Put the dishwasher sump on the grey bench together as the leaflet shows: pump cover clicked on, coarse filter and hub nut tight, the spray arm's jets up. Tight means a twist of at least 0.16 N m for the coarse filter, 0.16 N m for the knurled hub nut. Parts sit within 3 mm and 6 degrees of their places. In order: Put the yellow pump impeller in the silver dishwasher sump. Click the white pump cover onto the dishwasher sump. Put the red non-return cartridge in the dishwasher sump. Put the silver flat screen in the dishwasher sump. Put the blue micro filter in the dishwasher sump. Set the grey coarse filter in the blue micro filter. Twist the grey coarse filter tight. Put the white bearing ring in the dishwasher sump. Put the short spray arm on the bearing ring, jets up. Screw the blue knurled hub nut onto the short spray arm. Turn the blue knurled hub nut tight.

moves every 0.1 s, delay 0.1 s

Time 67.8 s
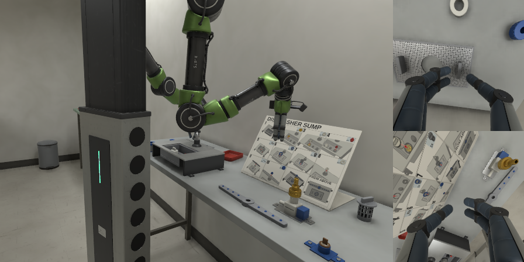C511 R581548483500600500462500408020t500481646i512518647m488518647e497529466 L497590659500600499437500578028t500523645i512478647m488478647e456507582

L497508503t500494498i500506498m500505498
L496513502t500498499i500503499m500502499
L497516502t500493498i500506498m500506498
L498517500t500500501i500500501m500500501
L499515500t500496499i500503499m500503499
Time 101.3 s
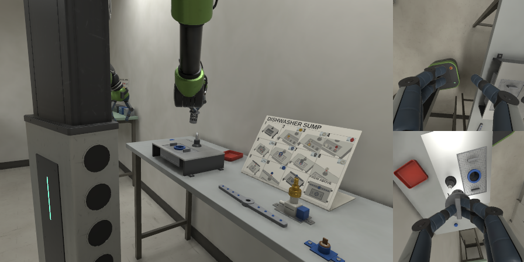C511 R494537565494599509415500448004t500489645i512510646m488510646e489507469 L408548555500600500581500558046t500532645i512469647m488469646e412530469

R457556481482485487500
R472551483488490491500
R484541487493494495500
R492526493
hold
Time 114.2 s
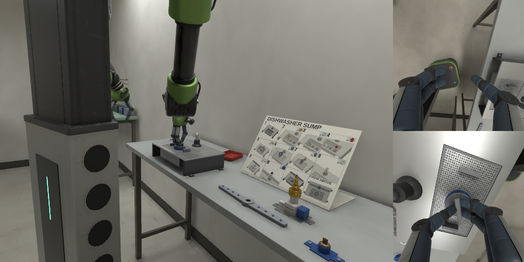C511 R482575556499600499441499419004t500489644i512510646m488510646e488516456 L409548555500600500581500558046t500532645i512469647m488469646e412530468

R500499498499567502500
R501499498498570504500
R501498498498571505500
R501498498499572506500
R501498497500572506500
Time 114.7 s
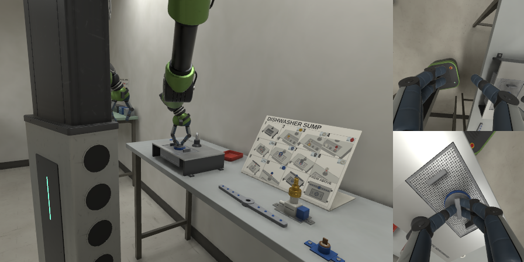C511 R482576556493600502401492510004t500489644i512510646m488511646e485502473 L409548555500600500581500558046t500532645i512469647m488469646e412530468

R501498497501572505500
R500498497501571503500
R500498497501571502500
R499498497500570501500
R499498498500569501500
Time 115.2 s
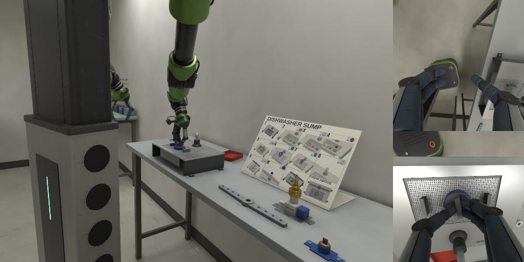C511 R482576556495599512454487588004t500490644i512510646m488511646e487492483 L409548555500600500581500558046t500532645i512469647m488469646e412530468

R499498498499567501500t500521489m500481490
R500498498499564501500
R500498498500560501500
R500498498500557501500
R500498498500553501500
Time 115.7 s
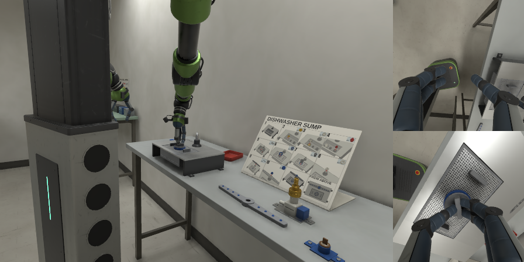C511 R482576556506599511539487591004t500490644i512510646m488511646e491492483 L408548555500600500581500558046t500532645i512469647m488469646e412530468

R500498498500550502500
R500498498499547503500
R500498499498544503500m500479489
R501498499498540504500
R501498498499537504500
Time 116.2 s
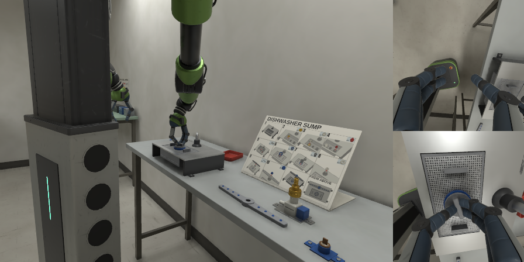C511 R482576556509599505583490555004t500490644i512508646m488513647e494498479 L409548555500600500581500558046t500532645i512469647m488469646e412530468

R501498498500533504500i500484492m500476488
R501498498500529503500
R501498498500521503500i500487493m500476489
hold
Ri500489495
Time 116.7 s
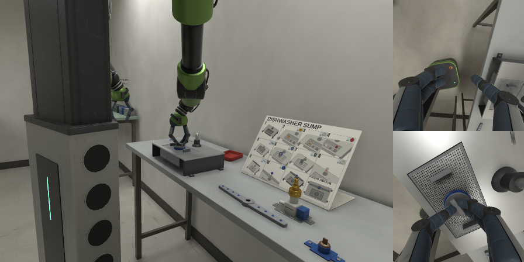C511 R482576556506600501598494521006t500489644i512506645m488518647e496503474 L409548555500600500581500558046t500532645i512469647m488469646e412530468

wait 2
Rt500517492i500492496m500479492
R501498498t500506498i500497499m500492498
Rt500499500i500501500m500501500
Rt500498500i500502500m500502500
Rt500497500i500503500m500503500
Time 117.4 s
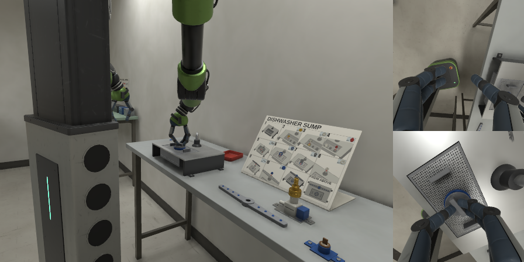C511 R482576556505600500598495518011t500486645i512507646m488521648e497503473 L409548555500600500581500558046t500532645i512469647m488469646e412529468

Rt500497499i500504499m500503499
Rt500487500i500517500m500510499
Rt500485500i500517501m500510499
R500499498t500489500m500506499
Rt500496500m500499499
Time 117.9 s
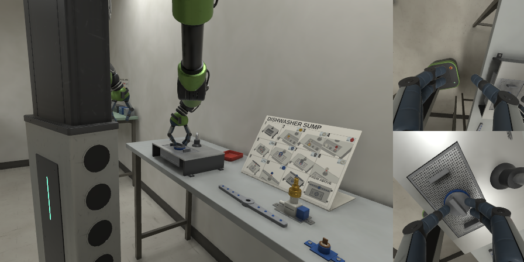C511 R482576556505600501599495516038t500472645i512524646m488531647e497504473 L409548555500600500581500558046t500532645i512469647m488469646e412530468

R501493497500501500500i500503500 L504499502500499500500
R502482496500502500500i500502500m500497500 L510499510
R509472489500506500500 L520499522500499500500
R520464477500513500500 L529499535500499500500
R532462464500521500500 L538499545500498500500
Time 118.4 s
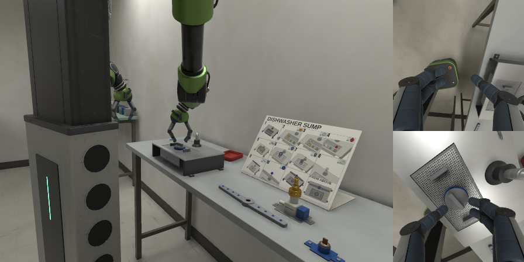C511 R483570554505600500599495512038t500472645i512527647m488527647e497506471 L412548559500600500581500559046t500532645i512469647m488469646e411530471

R541464453500527500500 L544499552
R547467445500532501500 L548498556501498500500
R549471441500534501500 L550498558501498499500
R551473440500535501500 L550498559501498499500
R551476439499536501500 L550499559501497499500
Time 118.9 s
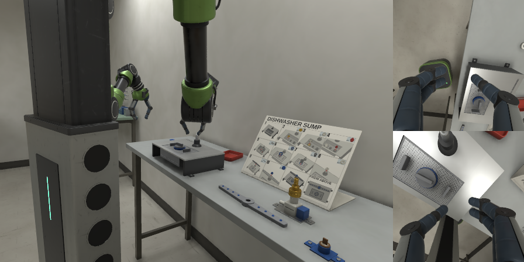C511 R501556536504600499596496473038t500472645i512527647m488527647e503520451 L430548582500600499579501561046t500532645i512469647m488469646e411529491

R552477439499536500500 L550499559
R552479439499536500500 L550499559501497500500
R552479439500536500500 L550498559
R553479439500536500500 L550498559502498500500
R553479439500536500500 L549498559502498499500
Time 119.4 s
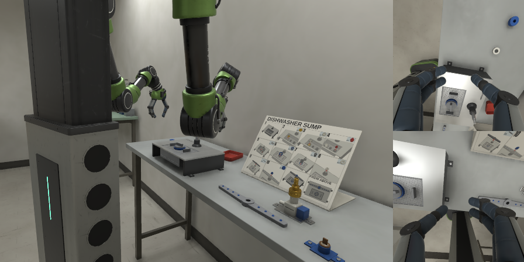C511 R522547512502600498571497430038t500472645i512527647m488527647e505527430 L450548607499600498577501564046t500532645i512469647m488469646e418522514

R553479439500536500500 L549498558502498499500
R552480439500536500500 L547498556501497499500
R552480439500536500500 L543499551
R552480439500536500500 L536499543501498500500
R552479439500536500500 L527499534
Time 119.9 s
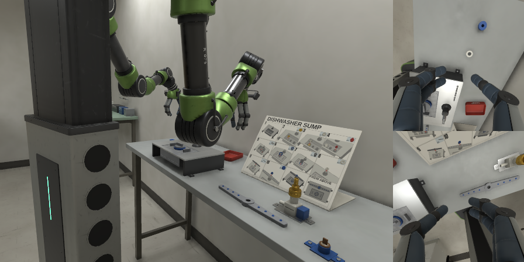C511 R544539489500600498528498404038t500472645i512527647m488527647e503529416 L469548630500600499575501566046t500532645i512469647m488469646e428507535

R552479438500536499500 L518498522
R553479438499536499500 L509498512
R553479438499536499500
R553479439500536499500
R553479439500536499500
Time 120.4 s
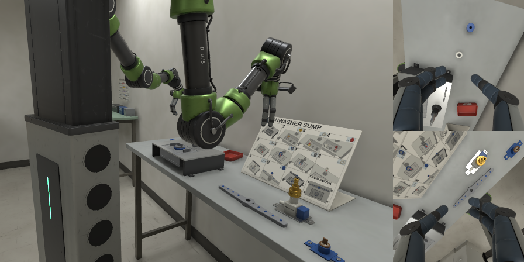C511 R568530463499600499474499404038t500472645i512527647m488527647e506529413 L475548638500600499574501567046t500532645i512469647m488469646e433496544

R553480439500536499500
R551480441499535499500
R547482445499533499500
R540484453499528499500
R532487463499522499500
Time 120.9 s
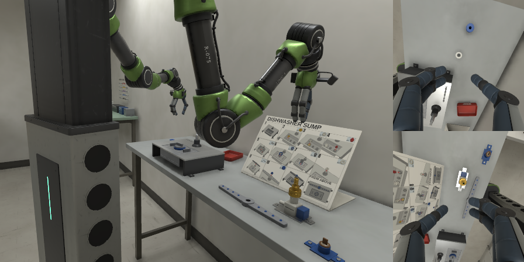C511 R588522441499600500433500426038t500472645i512527647m488527647e517528413 L475548638500600500574500567046t500532645i512469647m488469646e433496544

R522491474499515499500
hold
R505498493
hold
hold
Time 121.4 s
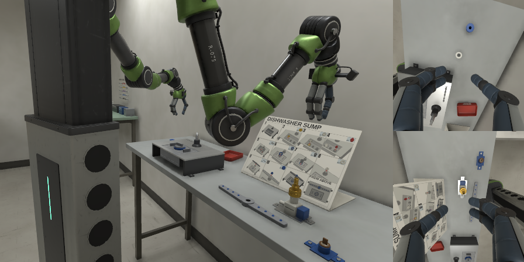C511 R594520435500600499424500435038t500472645i512527647m488527647e521527412 L475548638500600500574500567046t500532645i512469647m488469646e433496544

hold
R499499499
hold
hold
R498499500 L499499500
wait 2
R499500499 L499499499
hold
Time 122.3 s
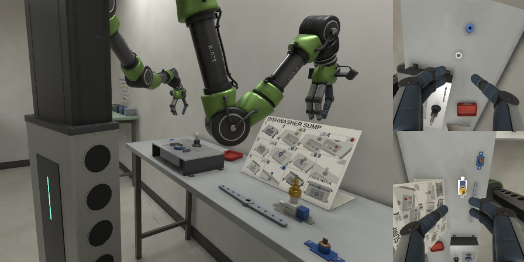C511 R593520435500600499424500435038t500472645i512527647m488527647e521527412 L475548638500600500574500567046t500532645i512469647m488469646e433496544

hold
R499501499 L499500498
R499505499e501505500 L499505499e501505501
R499512499e501512500 L499512499e501512501
R499520499e502520500 L499520499e501520501
R499526499e500526500 L500526499e501524501
R499533499e497529500 L500532499e501527501
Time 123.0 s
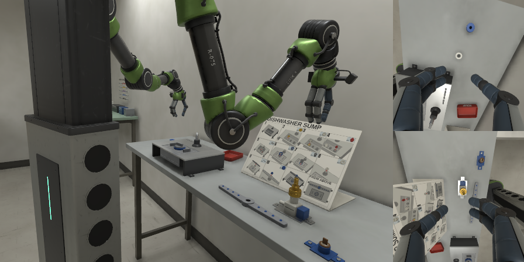C511 R593524435500600499424500435038t500472645i512527647m488527647e521530412 L474551638500600500574500567046t500532645i512469647m488469646e433500544

R499533499e497530500 L500533499e501528501
R499533499e498530500 L499532499e501528501
R500530499e500529500 L499529499e500528501
R500529499e501528500 L499528499e500528501
R500528499e501528500 L499527499e501527501
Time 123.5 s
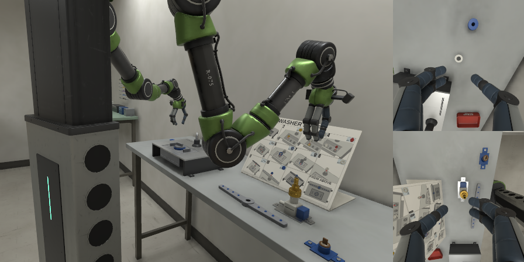C511 R593538435500600499424500435038t500472645i512527647m488527647e520544412 L475566638500600500574500567046t500532645i512469647m488469646e433514544

R499527499e501528500 L499527499e501527501
R499528499e501528500 L499528499e501527501
R499527499e501528500 L499527499e501527501
R499527499e502528500 L499526499e501527501
R499528499e501528500 L500527499e501527501
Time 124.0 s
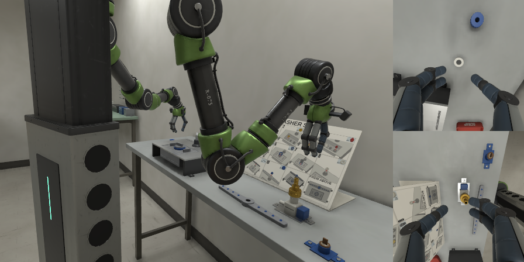C511 R593548435500600499424500435038t500472645i512527647m488527647e520554412 L474576638500600500574500567046t500532645i512469647m488469646e433523544

R499527499e501528500 L500527499e501527501
R500526499e503527501 L500525499e501527501
R500521499e506526501 L499520499e501526501
R500514499e506519501 L499513499e501519501
hold
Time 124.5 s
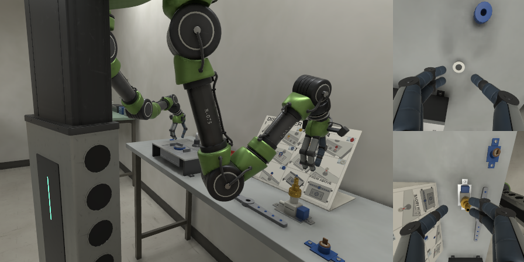C511 R593560435500600499424500435038t500472645i512527647m488527647e521567412 L475588638500600500574500567046t500532645i512469647m488469646e433536544

hold
hold
hold
R499500500 L500515499
L501527499501500500500
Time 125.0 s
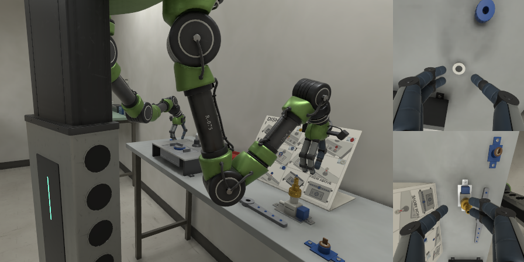C511 R593561435500600499424500435038t500472645i512527647m488527647e522568412 L474589638500600500574500567046t500532645i512469647m488469646e433537544

L501530499
L500522499
L499513499
L499508499
hold
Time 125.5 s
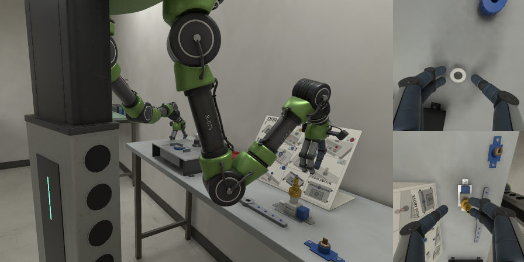C511 R593561435500600499424500435038t500472645i512527647m488527647e522568413 L475598638500600500574500567046t500532645i512469647m488469646e433538544

hold
L500500499
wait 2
Lt500495500i500505500m500505500
hold
Lt500495500
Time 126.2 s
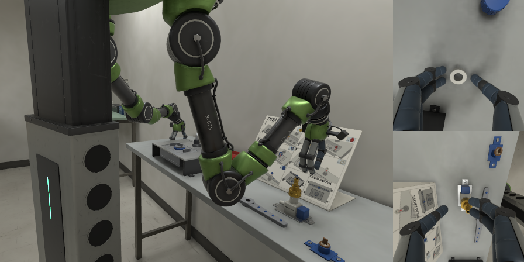C511 R593561435500600499424500435038t500472645i512527647m488527647e521568413 L475599638500600500574500567042t500530645i512471647m488471646e434538544

Lt500495500i500505500m500505500
Lt500495500i500505500m500505500
Lt500495500i500505500
Lt500495500i500505500m500505500
Lt500495500i500505500m500504500
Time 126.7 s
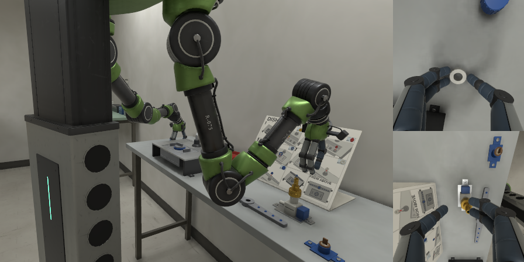C511 R593561435500600499424500435038t500472645i512527647m488527647e521568412 L475599638500600501574500567027t500523645i512478647m488478646e434538544

Lt500495500i500505500m500504500
Lt500501500i500500499m500504500
Lt500499500i500501500m500501500
Lt500495498i500504499m500502499
Lt500492497i500507498m500504498
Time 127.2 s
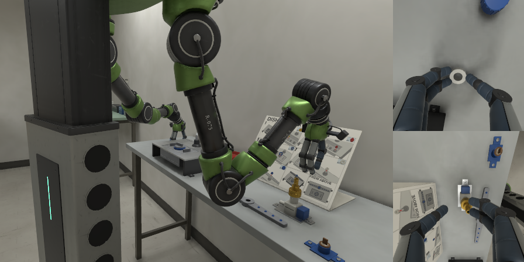C511 R593561435500600499424500435038t500472645i512527647m488527647e521568413 L475599638500600501574500567025t500522646i512479647m488481647e434538544

Lt500490497i500508498m500506498
L499494499
L499484499
L502470494500501499500i500508498
L505458485500502499500t500495499i500506498m500504499
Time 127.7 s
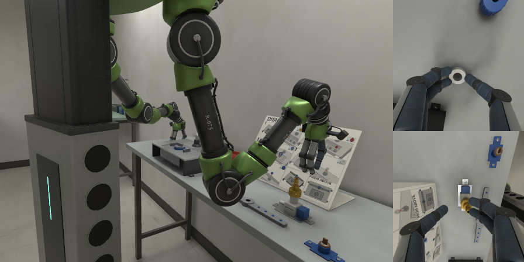C511 R593561435500600499424500435038t500472645i512527647m488527647e521568412 L475595638500600501574500567023t500520645i512479647m488481646e433538544

L511451471500504500500
L516449458500506500500t500494498i500507498m500505499
L521451448500507500500t500492498
L523455442499508500500t500491497i500508498m500506498
L525459438499509500500
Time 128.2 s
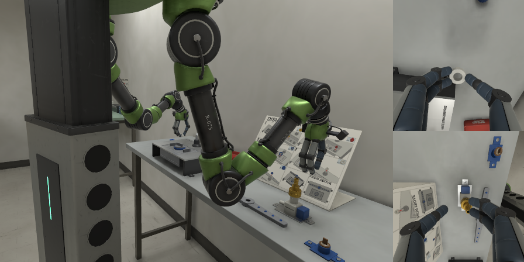C511 R593561435500600499424500435038t500472645i512527647m488527647e521568412 L482576622501600501579499561023t500520645i512480647m488481646e435546535

L525463436499510501500
L526466434499510501500
L527468433499510500500
L527470433499510500500
L527472432499510500500
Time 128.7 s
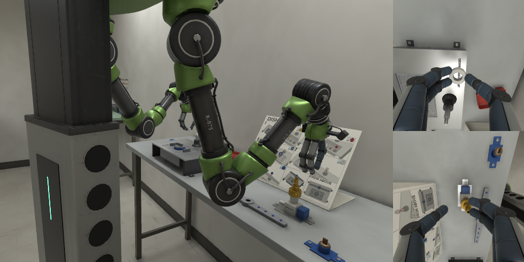C511 R593561435500600499424500435038t500472645i512527647m488527647e522568413 L493562596500600501587499550022t500520645i512480647m488481646e439552524

L526475434499510500500
L525481439499509500500
L520490450499508500500
L514502465
L507508479499503500500
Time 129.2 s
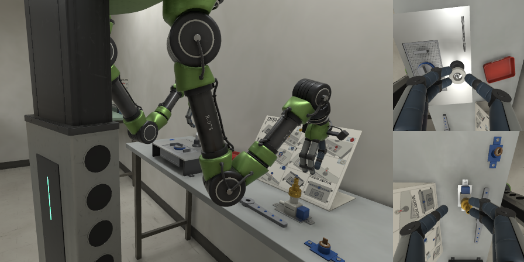C511 R594561435500600499424500435038t500472645i512527647m488527647e522568413 L503556574500600501592499539022t500520645i512480647m488481646e444555516

L503507490t500495499i500506498m500504499
L500504496499501500500
hold
Lt500494498
hold
